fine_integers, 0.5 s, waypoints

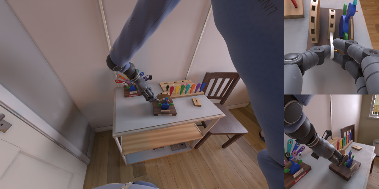R 637 11 877, 3 -60 -80, -99 -13 6, 0, tips 0 -12 176, 15 11 178, -15 11 178. Base. Camera 139 12 1335, 74 11 -66, 15 -99 0
63744,1068,87733,19844,-16965,5971,27,0,-1171,17605,1517,1119,17772,-1517,1093,17767,0,0,0

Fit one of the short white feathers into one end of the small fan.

63854,257,87424,19927,-17150,5875,0,0,279,16912,1517,11,17273,-1517,-19,17270,3,4,2
